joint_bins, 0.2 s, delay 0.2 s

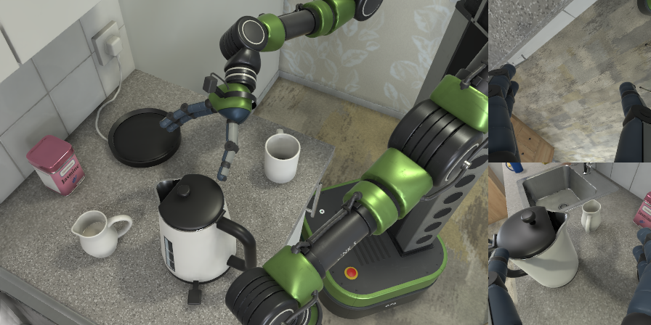R joints -23 12 91 55 -55 55, 648 110 220, 78 38 -50, 40 -91 -7, 126, tips 0 -86 139, 12 86 139, -12 86 139. L joints 23 37 47 -12 -114 -19, 587 456 63, 13 5 -99, -99 -8 -13, 126, tips 0 75 145, 12 -74 147, -12 -74 147. Torso joints 816. Camera 710 641 885, -18 -57 -80, -96 29 0

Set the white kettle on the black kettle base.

113 126 108 152 160 92 255 128 128 128 128 128 128 128 128 128 128 128 128 128 128 128 255 128 128 128 128 128 128 128 128 128 128
